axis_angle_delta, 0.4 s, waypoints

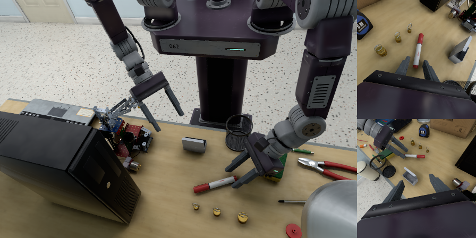R 389 -80 122, 43 56 -71, 80 -61 0, 80. L 493 141 28, 31 -56 -77, -87 -49 0, 42. Camera 800 149 687, -57 -27 -77, -27 95 -13

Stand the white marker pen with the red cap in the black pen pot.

right position: 0.0 0.0 0.0; rotation: 0.45 -0.72 0.54 0.1
left position: 0.2 -0.5 -0.8; rotation: 0.42 -0.70 0.58 0.3
